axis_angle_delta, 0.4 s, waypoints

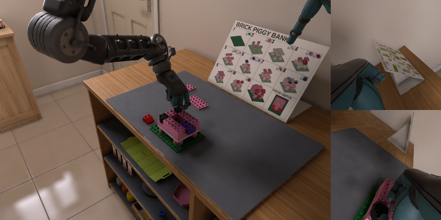R 100 -105 93, 1 2 -100, 100 2 1, 16, tips 17 25 107, 17 68 108, 6 44 64, -10 42 57. L 459 -29 406, 0 0 -100, -100 0 0, 96, tips 15 12 123, 21 -106 124, 4 -106 125, -13 -107 122. Base. Camera 680 -590 614, -66 49 -58, 60 80 -1

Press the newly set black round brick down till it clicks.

right position: 2.1 0.1 2.1; rotation: -0.31 -0.93 -0.19 0.3; gripper: 4.9; thumb: -0.1 -2.1 1.7; index: -0.2 2.3 1.7; middle: 0.0 0.0 1.0; ring: 0.0 -0.2 0.9
left position: 0.0 0.0 0.0
base: 0.0 0.0 0.0
